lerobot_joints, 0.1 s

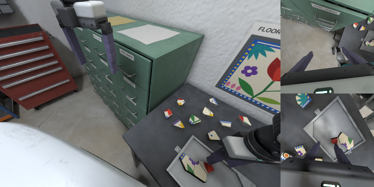R joints 78 56 -85 130 -98 90 -124, 337 -202 58, 0 0 -100, -32 95 1, 62. L joints -16 131 36 107 131 -91 36, 374 303 312, 0 0 -100, 0 -100 0, 128. Torso joints 330. Base. Camera 143 33 500, 63 29 -72, 41 -91 0
{"right_j1.pos": 77.9, "right_j2.pos": 55.8, "right_j3.pos": -85.0, "right_j4.pos": 130.2, "right_j5.pos": -98.1, "right_j6.pos": 90.3, "right_j7.pos": -124.4, "right_grip.pos": 48, "left_j1.pos": -15.8, "left_j2.pos": 130.7, "left_j3.pos": 36.1, "left_j4.pos": 107.3, "left_j5.pos": 131.5, "left_j6.pos": -90.7, "left_j7.pos": 36.3, "left_grip.pos": 100, "t1.pos": 330.4, "forward.pos": 0.0, "left.pos": 0.0, "turn_left.pos": 0.0}

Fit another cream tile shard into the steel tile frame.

{"right_j1.pos": 76.9, "right_j2.pos": 62.6, "right_j3.pos": -83.1, "right_j4.pos": 126.2, "right_j5.pos": -97.8, "right_j6.pos": 89.8, "right_j7.pos": -111.2, "right_grip.pos": 48, "left_j1.pos": -15.9, "left_j2.pos": 130.8, "left_j3.pos": 36.1, "left_j4.pos": 107.3, "left_j5.pos": 131.4, "left_j6.pos": -90.7, "left_j7.pos": 36.4, "left_grip.pos": 100, "t1.pos": 330.5, "forward.pos": -0.3, "left.pos": 0.0, "turn_left.pos": 0.0}
